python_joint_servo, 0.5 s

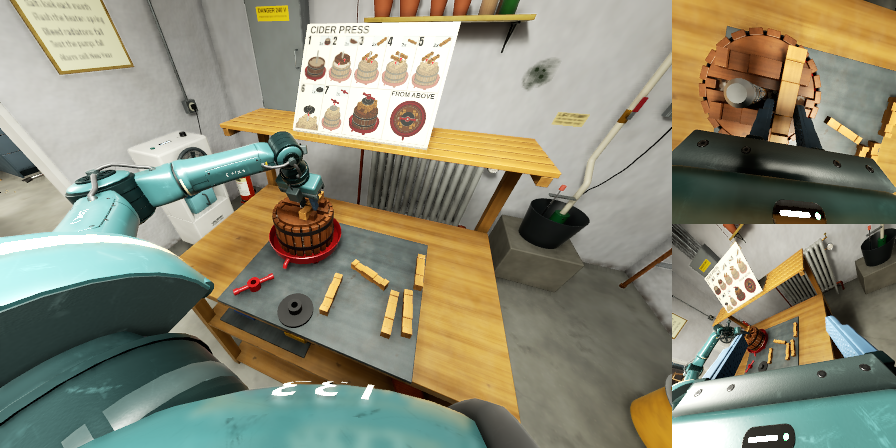R joints 9 66 79 141 120 -95 -130, 236 -302 524, 82 46 -33, 32 -86 -39, 110. L joints 65 69 -64 101 -113 77 41, 519 395 201, 38 7 -92, 17 -99 0, 29. Torso joints 446. Base. Head 32 40. Camera 101 45 583, 65 40 -65, 53 -85 0
right.servo_j([0.155, 1.161, 1.387, 2.465, 2.099, -1.662, -2.275])
right.gripper.move(0.110)
left.servo_j([1.132, 1.201, -1.115, 1.759, -1.968, 1.340, 0.707])
left.gripper.move(0.029)
torso.move(0.446)
base.move(0.000, 0.000, 0.000)
head.move(0.553, 0.705)

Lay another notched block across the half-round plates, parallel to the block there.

right.servo_j([0.156, 1.160, 1.388, 2.465, 2.100, -1.663, -2.275])
left.servo_j([1.175, 1.229, -1.079, 1.895, -1.939, 1.451, 0.795])
